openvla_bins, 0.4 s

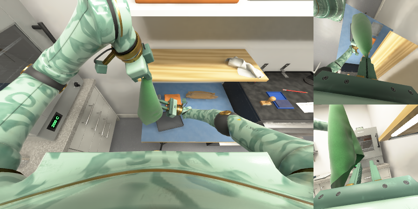R 4 -9 631, -93 -30 -22, 15 -84 52, 23. L -31 -103 371, 27 22 94, -21 -94 28, 2. Base. Head 0 58. Camera 1583, 0 -53 -85

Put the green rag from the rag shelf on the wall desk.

126 128 128 129 124 132 54 128 128 128 128 128 128 0 128 128 128 128 128
